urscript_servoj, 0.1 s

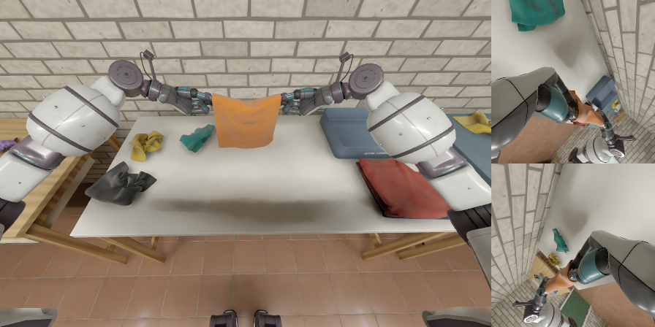R joints 59 47 -34 102 102 -67 113, 707 -112 1140, -2 100 6, 31 6 -95, 0, tips 21 50 154, 25 68 156, 9 56 81. L joints 66 51 -43 101 108 -64 109, 705 109 1141, -7 -100 5, -31 7 95, 0, tips 18 -46 154, 25 -65 155, 9 -55 81. Torso joints 517. Base. Head 0 52. Camera 163 0 1483, 62 0 -79, 0 -100 0
servoj([1.0316, 0.8282, -0.5928, 1.7871, 1.7825, -1.1668, 1.9764]) # right
rq_move(255) # right
set_thumb([0.021, 0.050, 0.154]) # right
set_index([0.025, 0.068, 0.156]) # right
set_middle([0.009, 0.056, 0.081]) # right
servoj([1.1454, 0.8887, -0.7576, 1.7628, 1.8931, -1.1125, 1.9045]) # left
rq_move(255) # left
set_thumb([0.018, -0.046, 0.154]) # left
set_index([0.025, -0.065, 0.155]) # left
set_middle([0.009, -0.055, 0.081]) # left
set_torso([0.517])
set_base([0.000, 0.000, 0.0000])
set_head([-0.0009, 0.9071])

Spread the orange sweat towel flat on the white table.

servoj([1.0686, 0.7947, -0.6306, 1.6932, 1.8627, -1.2785, 2.0637]) # right
set_thumb([0.022, 0.061, 0.151]) # right
set_index([0.027, 0.058, 0.153]) # right
set_middle([0.009, 0.056, 0.080]) # right
servoj([1.1680, 0.8497, -0.7885, 1.6700, 1.9743, -1.2208, 1.9902]) # left
set_thumb([0.022, -0.056, 0.151]) # left
set_index([0.026, -0.057, 0.153]) # left
set_head([0.0004, 0.9069])
